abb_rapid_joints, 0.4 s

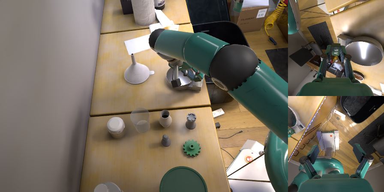R joints -10 28 79 -20 78 16, 525 -197 224, 0 0 -100, 0 -100 0, 96. L joints -5 53 69 6 78 122, 527 81 78, -35 -40 -85, 80 34 -49, 25. Torso joints 538. Camera 244 546 735, 47 -34 -82, -72 -68 -13
T_ROB_R: MoveAbsJ [-10.3,27.9,78.9,-20.2,77.7,15.5], vmax, fine, tool0;
T_ROB_R: g_MoveTo 96.0;
T_ROB_L: MoveAbsJ [-4.7,52.9,69.1,6.4,78.0,122.2], vmax, fine, tool0;
T_ROB_L: g_MoveTo 24.9;
Set_torso [538.2];

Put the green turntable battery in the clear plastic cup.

T_ROB_L: MoveAbsJ [-8.3,48.8,64.8,-8.0,86.1,120.5], vmax, fine, tool0;
T_ROB_L: g_MoveTo 0.1;
